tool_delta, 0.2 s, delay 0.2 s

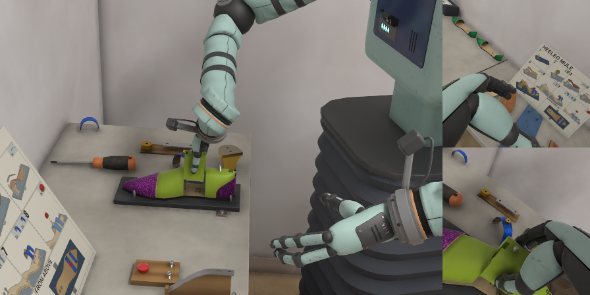R -23 682 1197, -20 98 1, 12 1 99, 39, tips 13 13 104, 19 64 105, 3 64 105. L 125 456 661, -58 36 73, 67 -31 68, 81, tips 13 10 103, 18 -89 104, 3 -89 105. Base. Camera 769, 2 47 88, 100 -5 0

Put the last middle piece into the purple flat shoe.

R497501509501500496485t503534489i499477494m500488497 L500500500500500500500 B500500500
